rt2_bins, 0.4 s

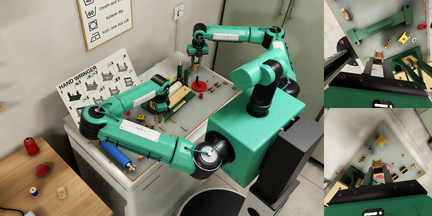R 624 -323 127, 0 0 -100, -53 -85 0, 28. L 460 106 137, 1 -1 -100, 88 -47 1, 28. Camera -268 775 1267, 49 -46 -74, -67 -74 2

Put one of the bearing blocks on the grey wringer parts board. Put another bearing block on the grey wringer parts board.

0 130 118 85 128 127 95 255 117 135 83 128 129 182 254
